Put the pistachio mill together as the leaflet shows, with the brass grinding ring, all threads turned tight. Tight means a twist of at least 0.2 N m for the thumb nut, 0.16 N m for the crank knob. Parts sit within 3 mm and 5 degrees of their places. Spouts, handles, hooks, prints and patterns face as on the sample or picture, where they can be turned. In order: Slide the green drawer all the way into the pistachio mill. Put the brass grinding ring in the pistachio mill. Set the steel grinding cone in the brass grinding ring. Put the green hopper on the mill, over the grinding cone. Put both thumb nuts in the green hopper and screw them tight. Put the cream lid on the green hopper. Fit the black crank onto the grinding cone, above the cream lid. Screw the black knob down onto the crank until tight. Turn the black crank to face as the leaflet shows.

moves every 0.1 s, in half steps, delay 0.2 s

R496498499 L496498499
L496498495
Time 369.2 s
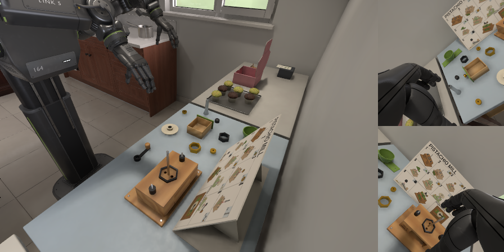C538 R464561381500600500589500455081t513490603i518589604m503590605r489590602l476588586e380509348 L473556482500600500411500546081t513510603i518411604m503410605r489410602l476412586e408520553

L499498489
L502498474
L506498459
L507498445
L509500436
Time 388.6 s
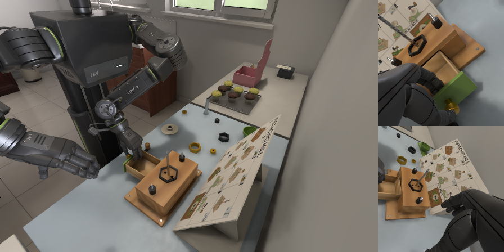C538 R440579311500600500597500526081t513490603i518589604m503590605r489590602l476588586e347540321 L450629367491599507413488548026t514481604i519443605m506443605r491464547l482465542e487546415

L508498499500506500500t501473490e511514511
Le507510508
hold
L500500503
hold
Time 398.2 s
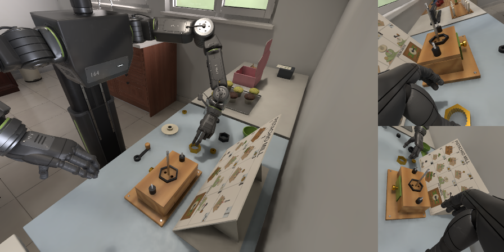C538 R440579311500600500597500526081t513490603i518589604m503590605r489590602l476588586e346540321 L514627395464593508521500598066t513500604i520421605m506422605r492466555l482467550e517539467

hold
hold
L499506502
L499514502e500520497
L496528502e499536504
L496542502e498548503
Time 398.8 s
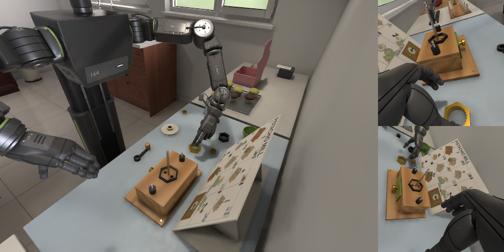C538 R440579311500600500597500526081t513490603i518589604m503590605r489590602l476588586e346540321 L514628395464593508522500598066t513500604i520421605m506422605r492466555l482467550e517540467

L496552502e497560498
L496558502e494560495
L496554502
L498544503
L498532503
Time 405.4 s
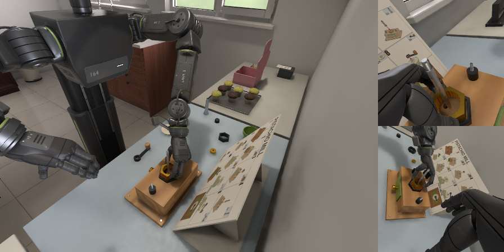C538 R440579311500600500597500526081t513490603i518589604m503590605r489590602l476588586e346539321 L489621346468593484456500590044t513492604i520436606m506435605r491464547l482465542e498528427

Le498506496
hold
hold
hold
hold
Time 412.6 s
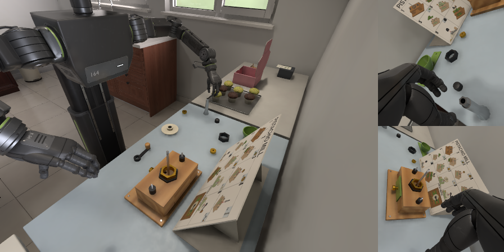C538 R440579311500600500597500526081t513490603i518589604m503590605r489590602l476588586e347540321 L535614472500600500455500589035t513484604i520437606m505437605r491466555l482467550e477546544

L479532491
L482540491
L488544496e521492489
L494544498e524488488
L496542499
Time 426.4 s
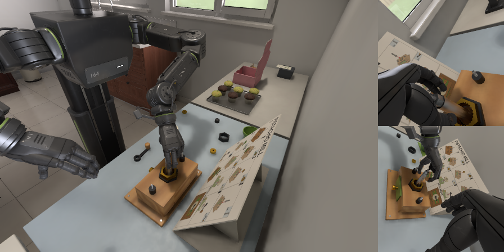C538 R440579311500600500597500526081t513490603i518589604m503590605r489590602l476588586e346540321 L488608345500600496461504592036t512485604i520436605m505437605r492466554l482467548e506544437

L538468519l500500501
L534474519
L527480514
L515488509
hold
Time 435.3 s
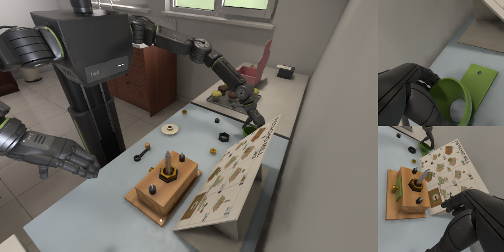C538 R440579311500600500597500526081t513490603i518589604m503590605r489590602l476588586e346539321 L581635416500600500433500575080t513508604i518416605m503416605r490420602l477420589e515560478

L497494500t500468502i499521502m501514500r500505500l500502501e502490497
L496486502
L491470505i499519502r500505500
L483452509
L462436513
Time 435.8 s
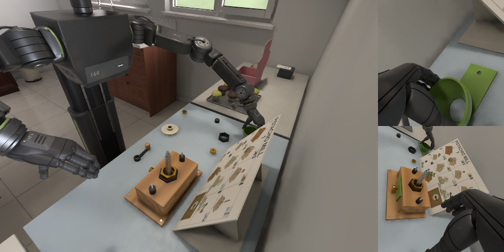C538 R440579311500600500597500526081t513490603i518589604m503590605r489590602l476588586e346540321 L581634416500600500433500575078t513507604i518417606m503416605r489421602l476422590e515559478

L441422517500502500500
L418416515
L401412510
L391412494500502500500
L386412480500504500500t499467502r501505500
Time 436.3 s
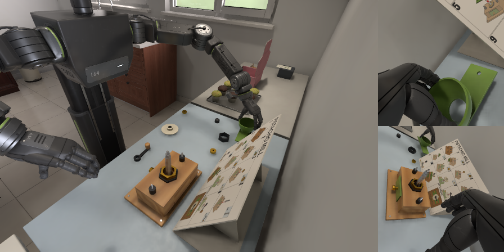C538 R440579311500600500597500526081t513490603i518589604m503590605r489590602l476588586e346540321 L572621418501600500434500575078t513507604i518417606m503416605r489421602l476422590e516547488

L387416463e492456527
L390418450500504503500e498460503
L391422438e502462484
L393426429502504501500e506466466
L393430422500504500500e508468453
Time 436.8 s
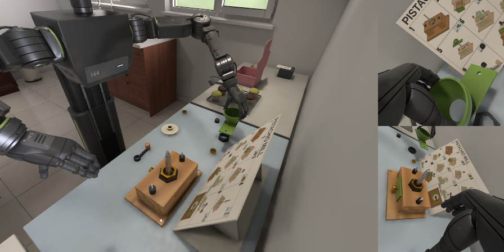C538 R440579311500600500597500526081t513490603i518589604m503590605r489590602l476588586e346540321 L551605412501600500435500576078t512507604i518417606m503416605r490421602l476422590e514537498

L395434416e509468439
L399438412t498468502e509468426
L400444407499504502500e507470412
L402450404e504468404
L403452400500504500500e498468395
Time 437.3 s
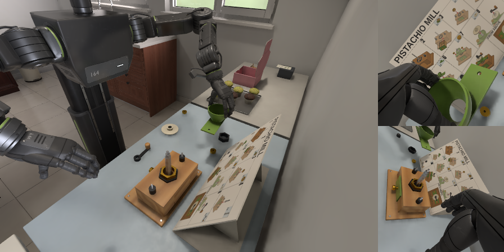C538 R440579311500600500597500526081t513490603i518589604m503590605r489590602l476588586e346540321 L530592396501600500437500577078t512507604i518417606m503416605r490421602l476422590e516530490

L404458398500504500500e493474388
L404462395e485476382
L405468394499504502500e478480379
L407474392t500469502i499518501r500506501e470486375
L408484390498504499500e463494375
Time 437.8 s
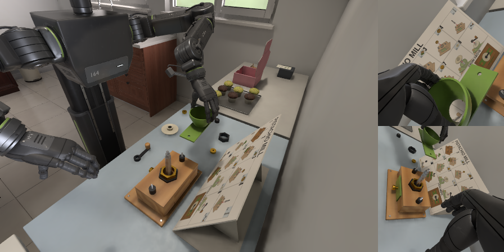C538 R440579311500600500597500526081t513490603i518589604m503590605r489590602l476588586e346540321 L512584375500600501438500579078t511507604i518417606m503416605r490421602l476422590e515524469

L408492390498504499500e456502377
L414500398498504499500t501468503m501512500r500504500e451508384
L424506408497504500500e452512399
L441508429
L458508452
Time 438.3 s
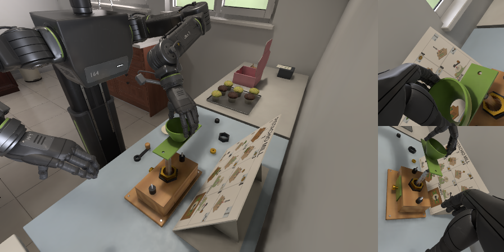C538 R440579310500600500597500526081t513490603i518589604m503590605r489590602l476588586e346540321 L494582353500600501440500580078t511508604i518418605m503417605r489421602l476422590e508523444

L477504474
L489500489500502500500
hold
L499498502
hold
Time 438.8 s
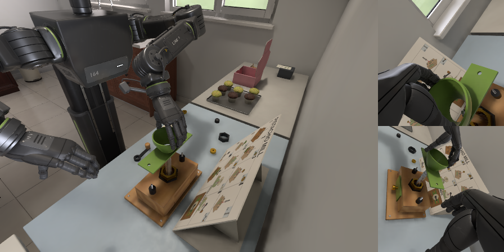C538 R440579311500600500597500526081t513490603i518589604m503590605r489590602l476588586e346540321 L487584345500600500441500581078t511508604i518418605m503417605r489421602l476422590e502524434

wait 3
L501498506
hold
hold
Lt501469503r501505500
hold
L499496504
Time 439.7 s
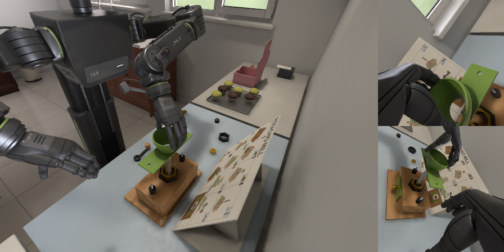C538 R440579311500600500597500526081t513490603i518589604m503590605r489590602l476588586e346540321 L488584345500600501442500581078t511508604i518418605m503417605r489421602l476422590e502525434

hold
L499498504
L499502504
L499508504
L499518504
L498530503
L498546503
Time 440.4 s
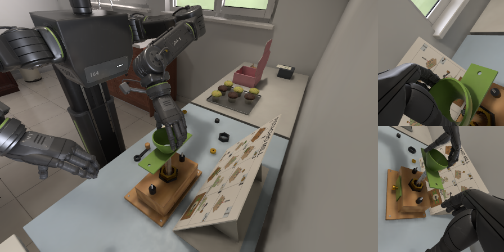C538 R440579311500600500597500526081t513490603i518589604m503590605r489590602l476588586e346540321 L488584345500600501442500581078t512508604i518418605m503417605r490422602l476422590e502525434

L498560503
L498568503e497534488
L499568504
L499562504
L499550504500500500500
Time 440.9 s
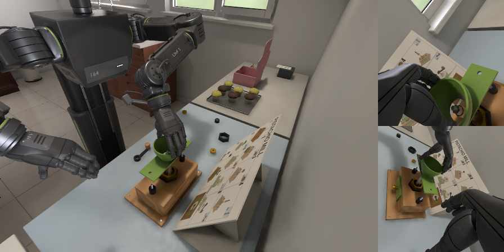C538 R440579311500600500597500526081t513490603i518589604m503590605r489590602l476588586e346540321 L487594345500600501442500581078t512508604i518418605m503417605r490422602l476422590e503530432

L499536504t499470503
L500522503
hold
hold
hold
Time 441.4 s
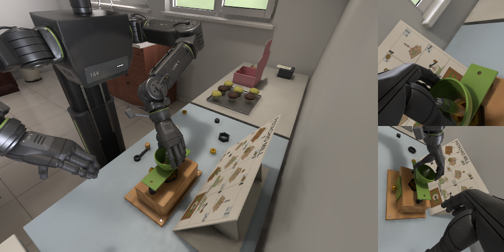C538 R440579311500600500597500526081t513490603i518589604m503590605r489590602l476588586e346540321 L487604345500600501442499581078t512508604i518418605m503417605r490422602l476422590e502536431

hold
L498498503
L498502503
L498506503
L500508503
L500508503
L500506503
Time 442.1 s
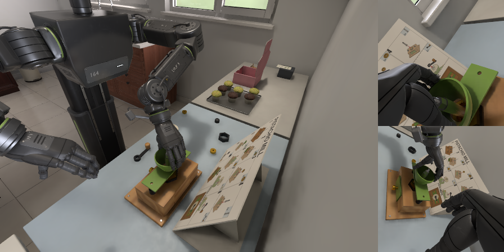C538 R440579311500600500597500526081t513490603i518589604m503590605r489590602l476588586e346540321 L487605345500600501442499581078t512508604i518418605m503417605r490422602l476422590e502537431

hold
hold
hold
hold
L499500504
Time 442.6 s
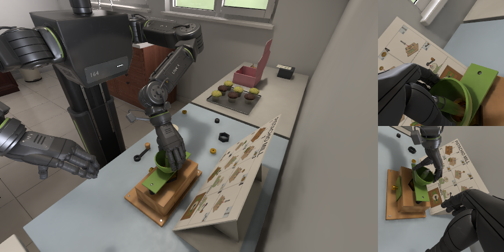C538 R440579311500600500597500526081t513490603i518589604m503590605r489590602l476588586e346540321 L488607345500600501442499581078t512508604i518418605m503417605r490422602l476422590e502538431

L499502504
L499508504
L498512503
L499514502
L499512502
L500508503
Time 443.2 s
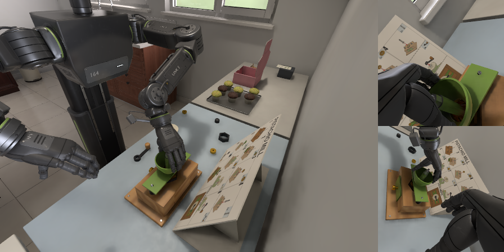C538 R440579311500600500597500526081t513490603i518589604m503590605r489590602l476588586e346540321 L487609345500600501442499581078t512508604i518418605m503417605r490422602l476422590e502539431

L499506504
L499502504t499471503i498518501m502512500r500505501
hold
hold
Lt499486503i500509501m500506500r500502500
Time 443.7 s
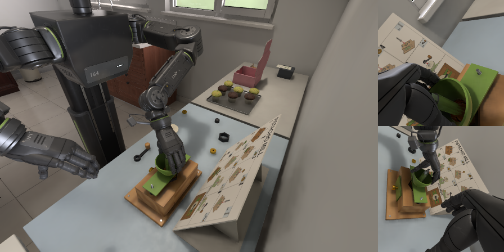C538 R440579311500600500597500526081t513490603i518589604m503590605r489590602l476588586e346540321 L487611345500600501442499581079t512509604i517418605m504417605r489422603l476422590e502540430

Lt500499500i501500500m499500500r500500499
Lt500501500i500499500m500499500r500499500l500499500
Li500498500m500498500r500498500l500498499
Lt500501500i500498500m500497500r500497500l500498499
Lt500501499i500497500m500497500r500497500l500498499
Lt500508496i500491496m500491497r500488498l500491496
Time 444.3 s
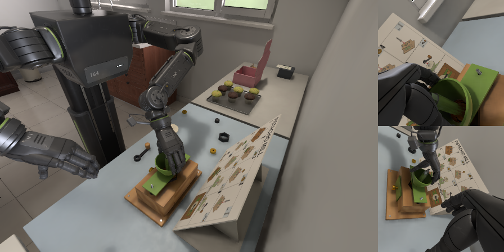C538 R440579311500600500597500526081t513490603i518589604m503590605r489590602l476588586e346540321 L487610345500600501442499581081t512511603i518416605m504415605r489420603l477421590e502540430

Lt500509495i500488494m500488495r501484496l500486493
Lt501506497i500490495r501486495l500485490
Li500493496
Li500496497r500497498l499494495
Ll499497498
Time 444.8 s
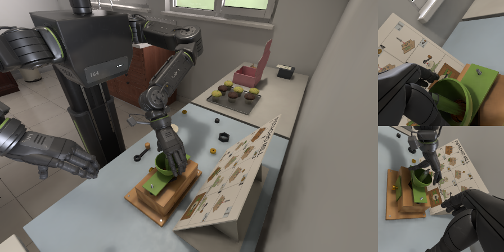C538 R440579311500600500597500526081t513490603i518589604m503590605r489590602l476588586e346540321 L487610345500600501442499581081t512520598i517406602m503402601r490403598l477409584e502540430

Li500497498l499497498
Lt500499500i500497498
Lt500499500i500497498
Li500497497
hold
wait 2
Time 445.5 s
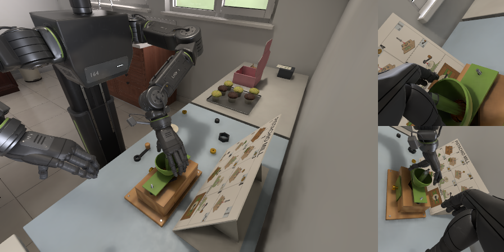C538 R440579311500600500597500526081t513490603i518589604m503590605r489590602l476588586e346540321 L487610345500600501442499581081t513519599i517405602m503402601r490401597l476404580e502540430

hold
L500496503
L500492503
L500482503
L500470503
L504458508e502468504
L509448512e505464509
L515446514
L518450516
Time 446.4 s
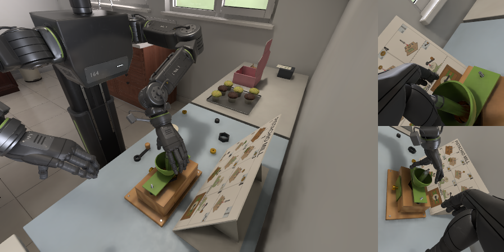C538 R440579311500600500597500526081t513490603i518589604m503590605r489590602l476588586e346540321 L488607345500600501442499581081t513519599i517405602m503402601r490401597l476404580e502538431

L516460515
L513470513
L510480510
hold
hold
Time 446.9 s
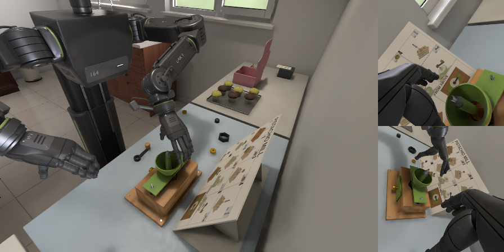C538 R440579311500600500597500526081t513490603i518589604m503590605r489590602l476588586e346539321 L491598348500600501442499581081t513519599i517405602m503401601r490401597l476404580e504532435

hold
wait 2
Ri501500500r500493501l500499501
Rm501500500r500468497l501483506
Ri502500500m502500500r501447475l505457499
Rr502456458l506448476
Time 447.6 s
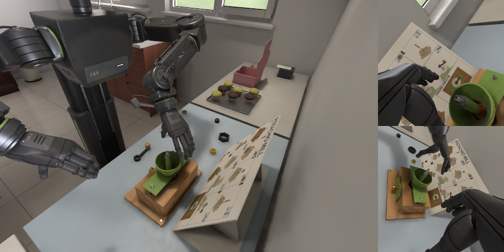C538 R440579311500600500597500526081t513490603i518589604m503590605r490588602l476588586e346539321 L491597348500600501442499581081t513519599i517405602m503401601r490401597l476404580e505531435

Rr501479463l504466460
Rr500497480
Rr500500492l500501485
Rr501500496
Rr501500498 Li501497498
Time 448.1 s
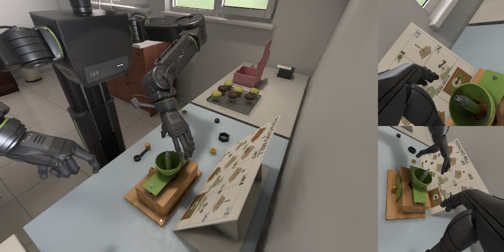C538 R440579311500600500597500526081t513489603i520589604m505590605r491534561l482532555e346539321 L491597348500600501442499581081t513519599i517405602m503401601r490401597l476404580e505531435

Rr500500498l500500499 Lt500499501i501499499m500502501r500508502
Lt500496503i502502501m501504502r499530502l501518509
Rr500500499 Lt500493504i502504502m502507504r501559480l504549504
Lt500493503i502503501m502507503r502553464l506559480
Li501502501m501505503r503529462l504540462
